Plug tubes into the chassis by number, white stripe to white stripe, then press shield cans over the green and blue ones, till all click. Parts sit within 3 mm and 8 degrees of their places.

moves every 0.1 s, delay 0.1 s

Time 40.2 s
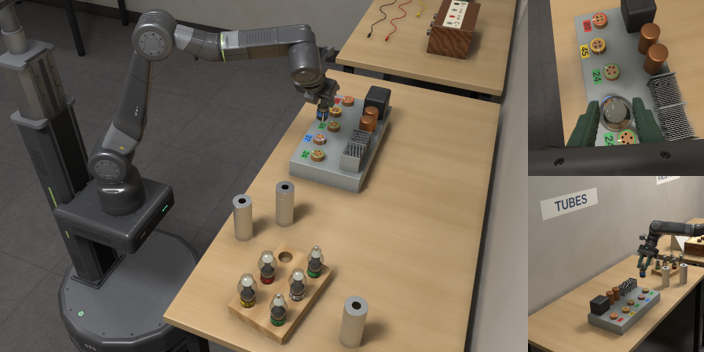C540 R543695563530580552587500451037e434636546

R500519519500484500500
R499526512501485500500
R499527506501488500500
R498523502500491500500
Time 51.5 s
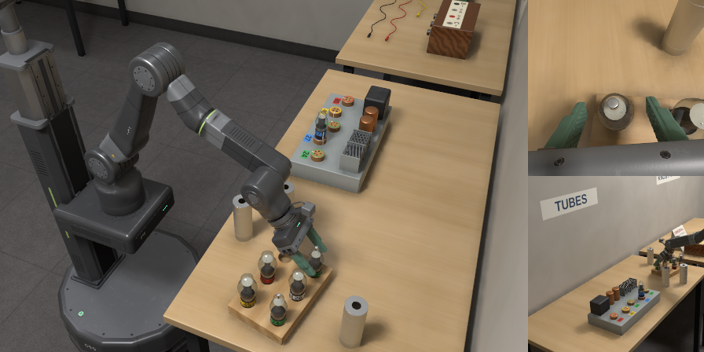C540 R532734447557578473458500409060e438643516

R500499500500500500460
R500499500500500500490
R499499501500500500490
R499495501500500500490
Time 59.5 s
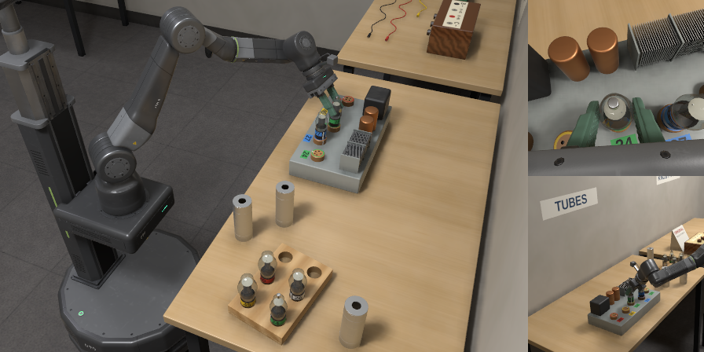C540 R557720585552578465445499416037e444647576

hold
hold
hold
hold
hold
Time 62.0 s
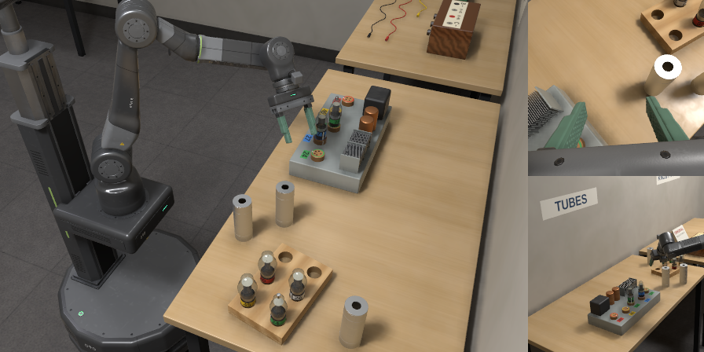C540 R524702523527580446411500454068e420631552

R480504450500512500500
R480504451501512500500
R479504451501511500500
R479504451500511501500
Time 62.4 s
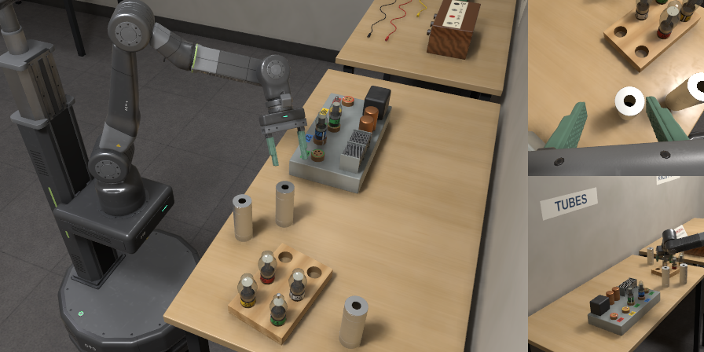C540 R516704501518580443404500470068e419630546

R480504451500511501500
R480504451500511500500
R479504451500511500500
R480503452500511500500
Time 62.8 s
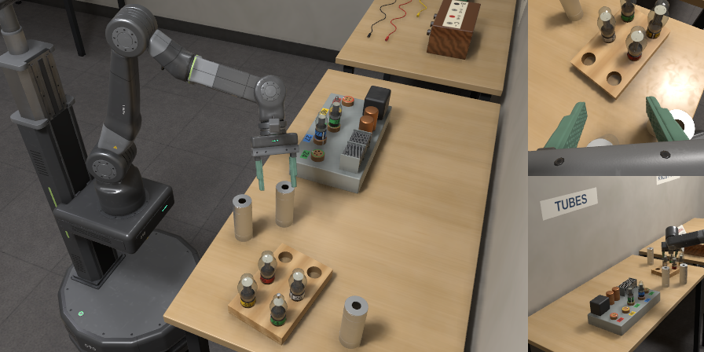C540 R507706479507581442401500487068e420631540

R480504452500511500500
R480504452500511500500
R481505453500511500500
R482509457500510500500
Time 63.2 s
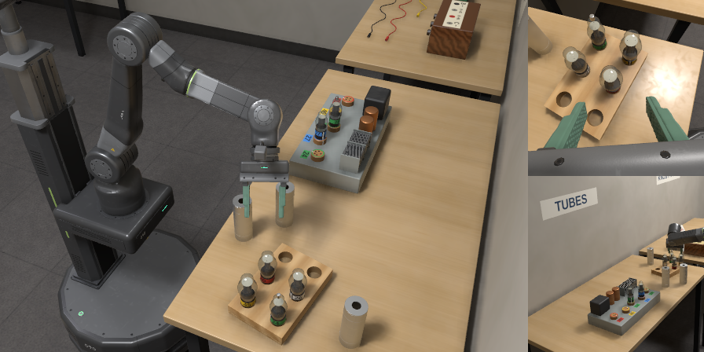C540 R499708457497582442400500504068e424633532

R485511466500507500500
R490511477500505500500
R494510487
R497509494
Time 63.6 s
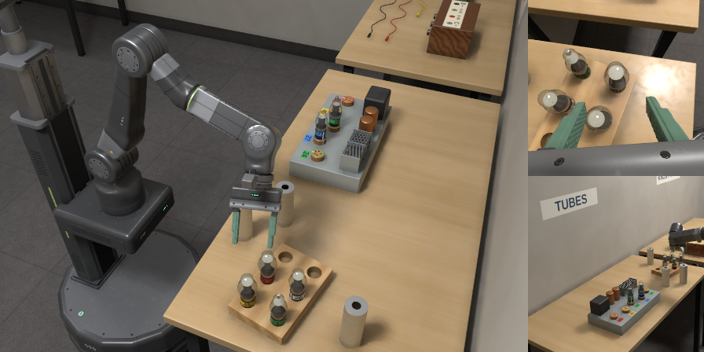C540 R493713441490582444401499516068e428636524

R498506498
hold
R499500500500501500500
hold
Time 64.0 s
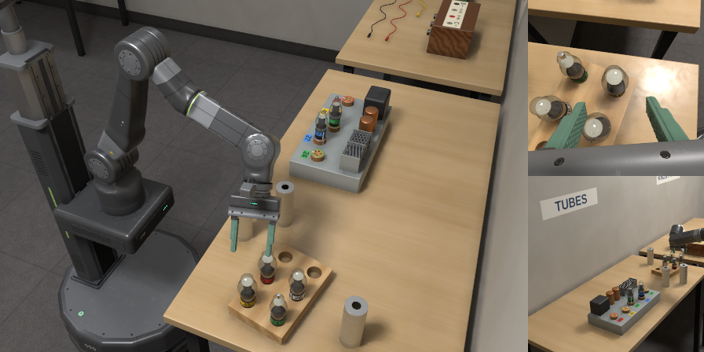C540 R492716439490582444401499516068e429637523

hold
hold
hold
R500499502
hold
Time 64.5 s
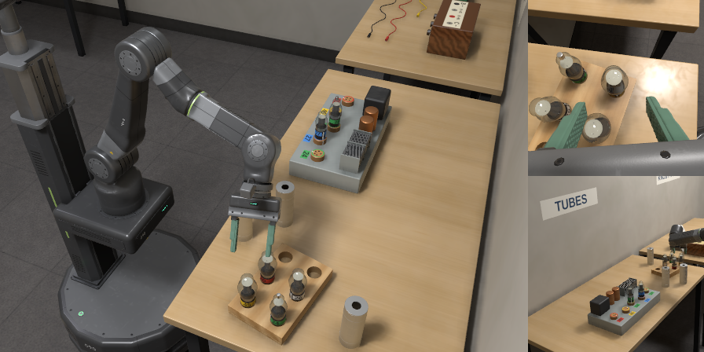C540 R492716439490582444402499517068e429637523

hold
hold
R499505496
R498511491500500499500
R496517485
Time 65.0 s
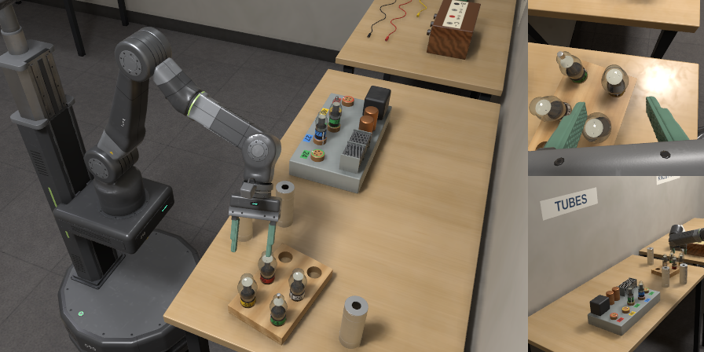C540 R492717438490582444402499517068e430637523

R495520482
R495522481
R496520483
R496516487
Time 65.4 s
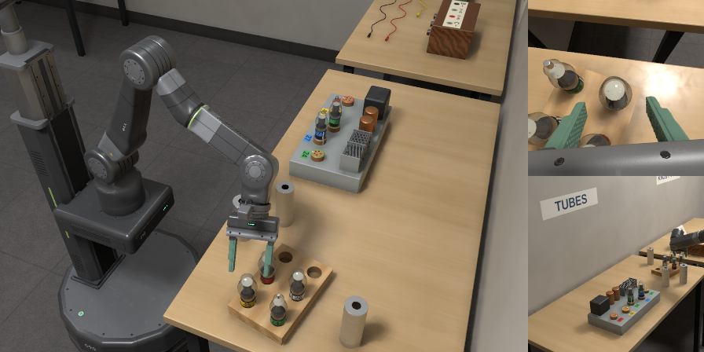C540 R491726431490582444402500517068e433640517

R497511490
R498508493
R499505496
R499502499
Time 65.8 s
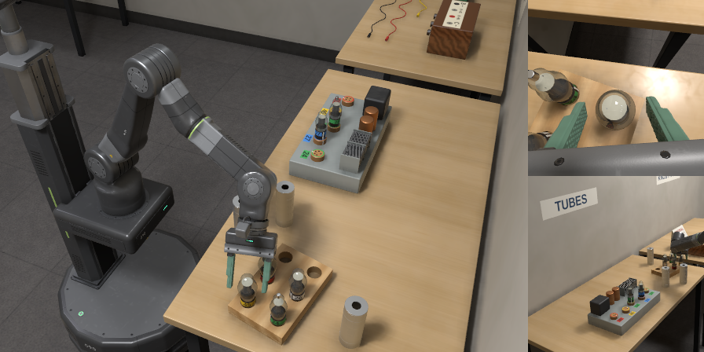C540 R490732425490582444402500517068e435643513

R499500500
hold
hold
R499499501500500500460
R499499501499500500460
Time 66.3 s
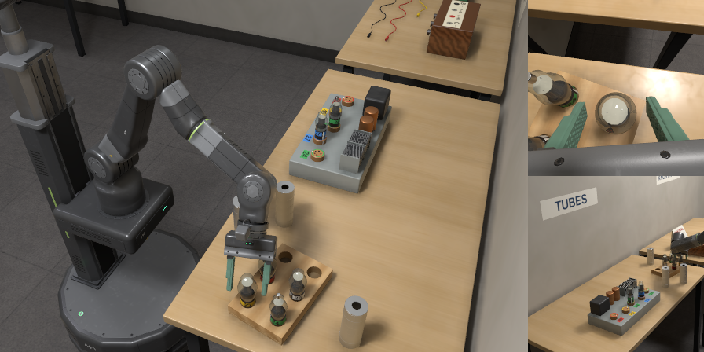C540 R490733425490582444402500517068e435643513

R499499501499500500460
hold
R500499501500500500460
R500499501500500500490
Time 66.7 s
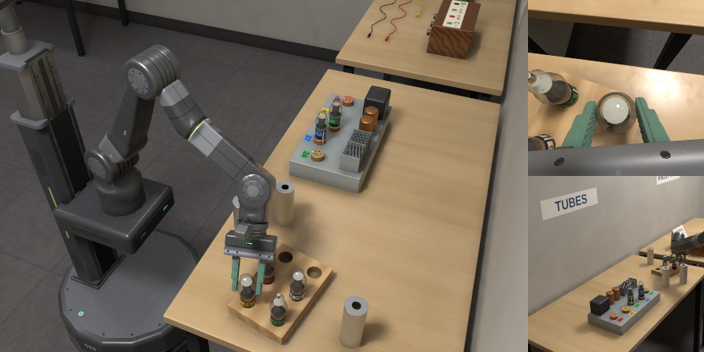C540 R490733425490582443402500517044e435643513

R499497501500500500490
R499490500500500500490
R499481500500499500500
R500469501500497500500
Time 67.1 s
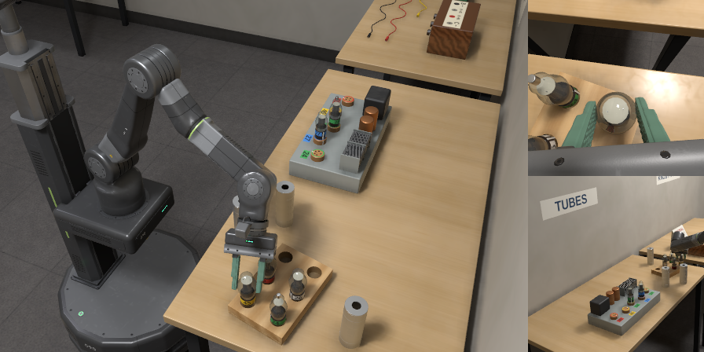C540 R490730425490582443401500517044e435643513

R500458502500494500500
R501452506500489500500
R502449511500486500500
R505452519500484500500
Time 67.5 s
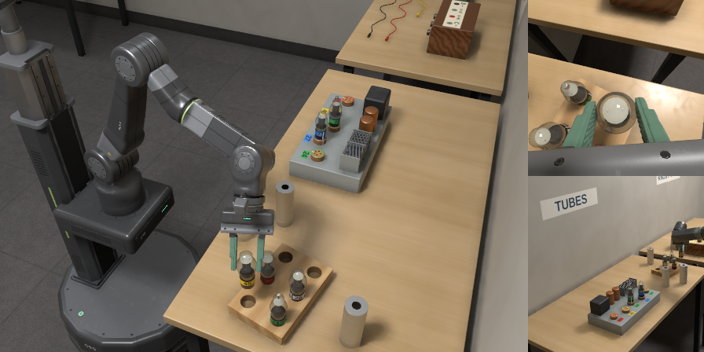C540 R490712426497582443400500504044e428638518

R507458527500482500500
R508467534500482500500
R509474539500482500500
R510481544500481500500
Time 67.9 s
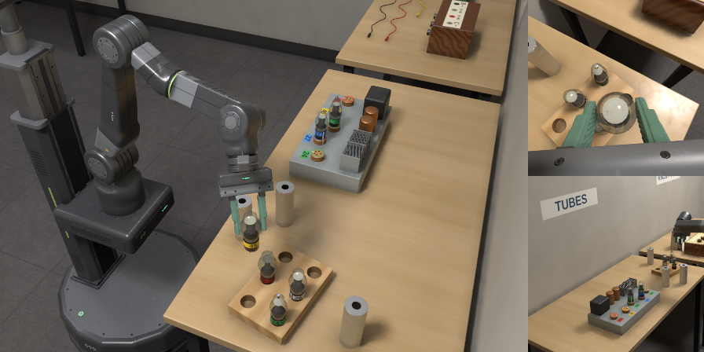C540 R493695439513582444403500477043e417631527

R510487548500481500500
R511491550500482500500
R512494552501482500500
R513495552501481499500
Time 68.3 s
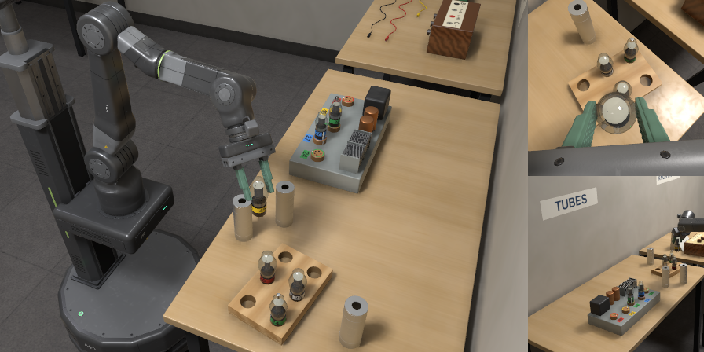C540 R498689461528582449413499451043e406627537

R512495552501481499500
R512495553501482500500
R514495553500482500500
R515496552500481500500
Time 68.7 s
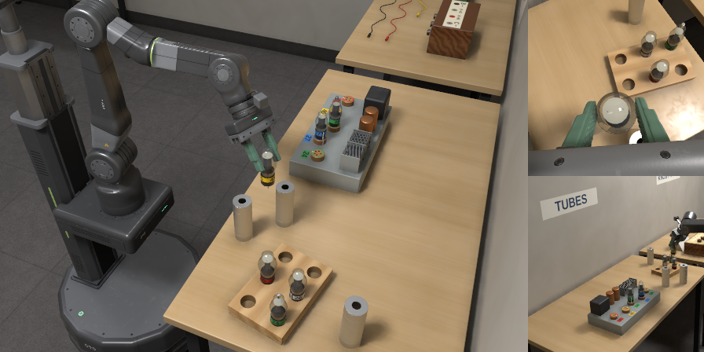C540 R504687484541582460431500428043e397626543

R515495551501481500500
R517495551501481500500
R518495551500482500500
R519495551500482500500
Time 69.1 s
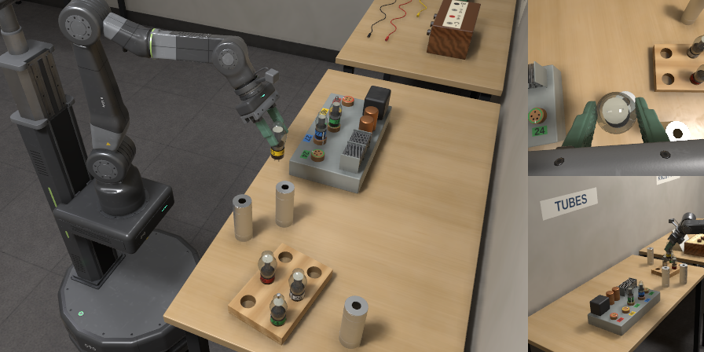C540 R511685507551582473454499411043e392625545

R520495551501481500500
R521495551501481500500
R523495551501481500500
R524495550501481500500
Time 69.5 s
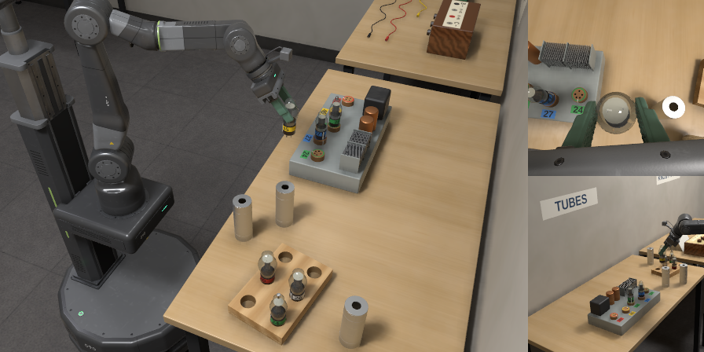C540 R519683530556582489481499402043e394625546

R524495549500481500500
R525495549500482500500
R526496550501482500500
R527495549501481499500
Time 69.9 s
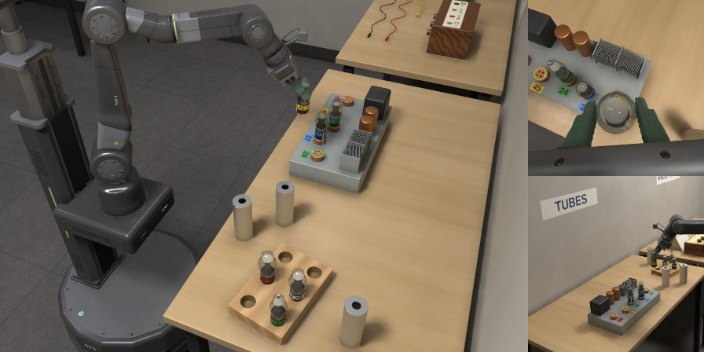C540 R530681553557582505510499400043e403626549

R526495548501481499500
R526495547500482500500
R527495547500482500500
R527495547501482500500
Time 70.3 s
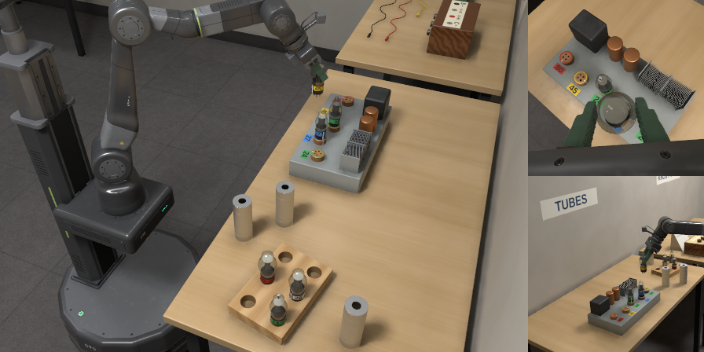C540 R542679575553582521538499407043e416630554

R525497546501482500500
R523502543500482499500
R521509538501482499500
R517518531501483500500
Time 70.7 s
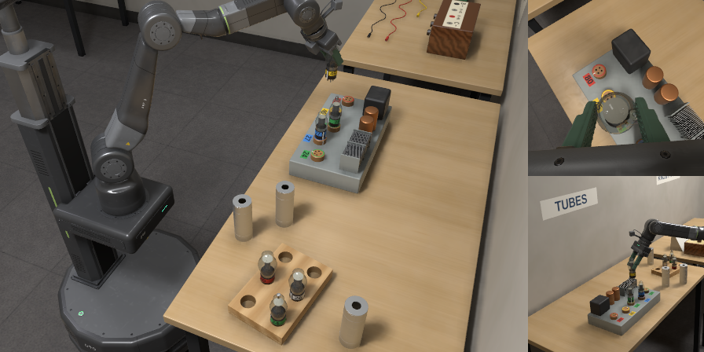C540 R553680595545582535562500421043e432637561

R512526525501484500500
R508532519500486499500
R506536513500487499500
R504537509500488500500
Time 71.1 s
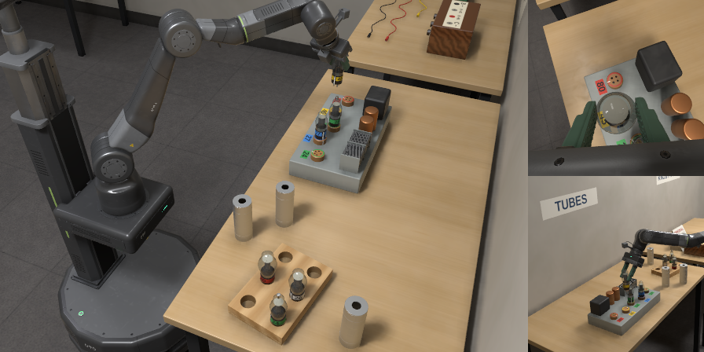C540 R558693606536582545579500438043e444644565

R502535505500490500500
R499529503501493500500
R498522500500495500500
R499514499500497500500
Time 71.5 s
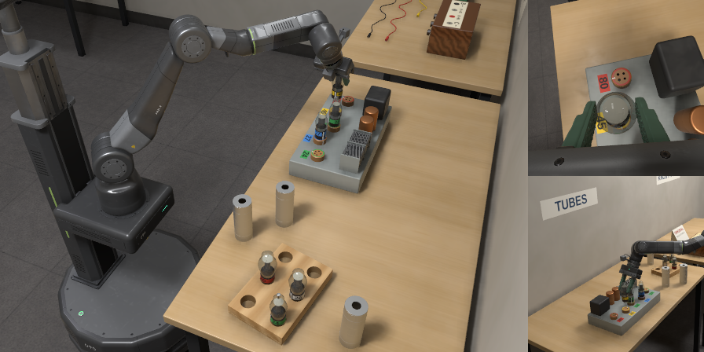C540 R559709608528582550587500451043e451649566

R499509499500498500500
hold
hold
hold
